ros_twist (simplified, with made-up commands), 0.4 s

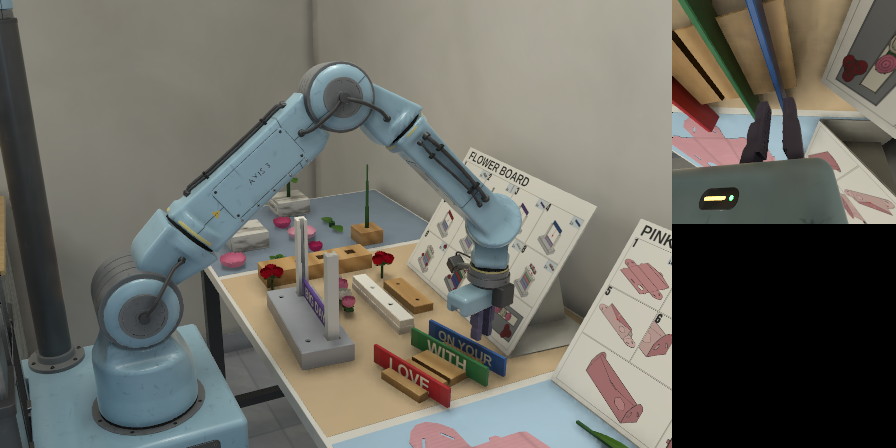R 608 -89 71, 0 0 -100, 97 25 0, 15. Base. Camera -44 -934 663, 38 85 -36, 91 -41 -1

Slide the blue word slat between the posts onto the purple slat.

twist: {linear: {x: -0.006, y: 0.001, z: -0.074}, angular: {x: 0.00, y: 0.00, z: 0.00}}
gripper: {position: 0.015}
cmd_vel: {linear: {x: 0.000, y: 0.000}, angular: {z: 0.000}}
